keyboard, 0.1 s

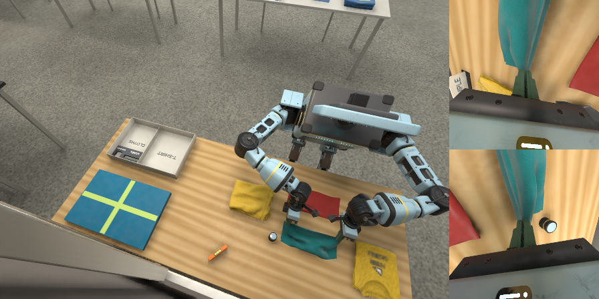R 279 1074 277, -10 94 -34, -31 -35 -89, 2. L 498 1074 205, -11 94 -33, 31 34 89, 2. Base. Camera 1136, -2 84 54, 100 2 0

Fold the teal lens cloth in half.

R> d2 f5 w7 k2 j1 x1 L> d2 f6 w6 k1 x1
